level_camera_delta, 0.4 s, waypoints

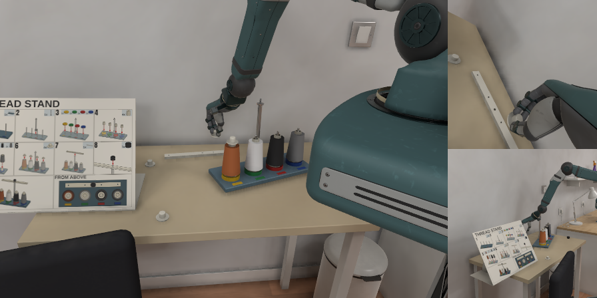R -14 417 988, 3 99 15, -54 -12 83, 10, tips 15 33 124, 24 58 125, 6 58 125. Base. Camera 1309, 1 44 90, 100 -3 0

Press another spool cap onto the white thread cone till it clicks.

R572448437499507499490t502513496i499495498m500496499 B500500500
